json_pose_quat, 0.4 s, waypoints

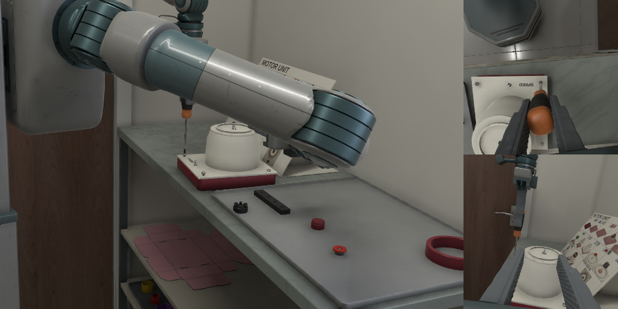R 520 -138 198, 19 98 -5, 98 -19 0, 50. L 496 161 200, 0 0 -100, 14 99 0, 29. Base. Camera -430 -1273 554, 58 76 -28, 81 -59 5
{"right": {"position": [0.520, -0.138, 0.198], "rotation": [0.437, -0.560, -0.460, -0.532], "gripper": 0.050}, "left": {"position": [0.496, 0.161, 0.200], "rotation": [0.002, -0.071, -0.997, 0.002], "gripper": 0.029}, "base": [0.000, 0.000, 0.000]}

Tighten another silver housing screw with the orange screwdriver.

{"left": {"position": [0.493, 0.160, 0.196], "rotation": [-0.001, -0.559, -0.829, 0.002], "gripper": 0.019}}
